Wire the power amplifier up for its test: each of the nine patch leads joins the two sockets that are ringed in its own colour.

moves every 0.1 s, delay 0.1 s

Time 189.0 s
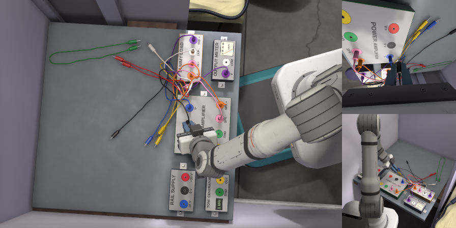C584 R512827278478581555403488478011e568702272

R502520501504500495500
R501511500501500498500
R500504500
R500500500500500500500
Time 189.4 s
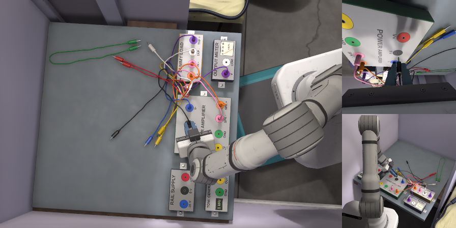C584 R513836278484577562403499476011e561709266

hold
hold
R501504500501500500500
R501507500503500499500
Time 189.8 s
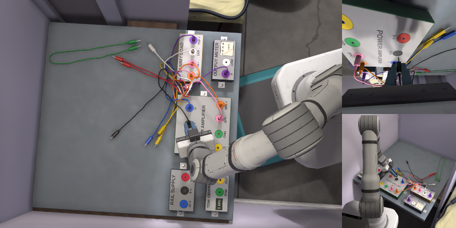C584 R513836278484577562403500476011e561709266

R500508499
R500506499
R501504500
R500503501
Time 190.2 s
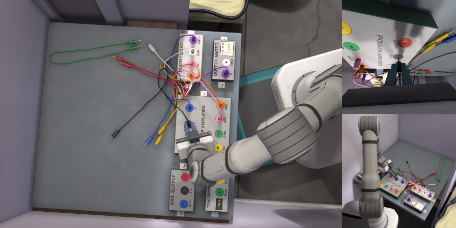C584 R514839278485576564403501476011e558712263

R500502500
R500501500
hold
hold
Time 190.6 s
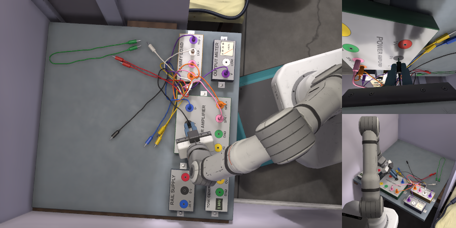C584 R514840278485576564403501476011e558712263

R500503500
R500506500
R500509499
R500510499
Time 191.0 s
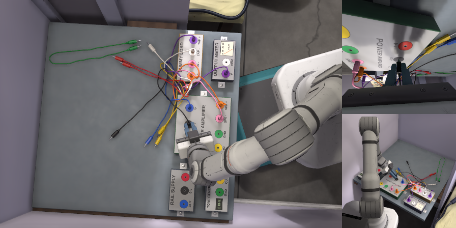C584 R514841278485575564403501476011e557713263

R500510499
R500512500
R500510500
hold
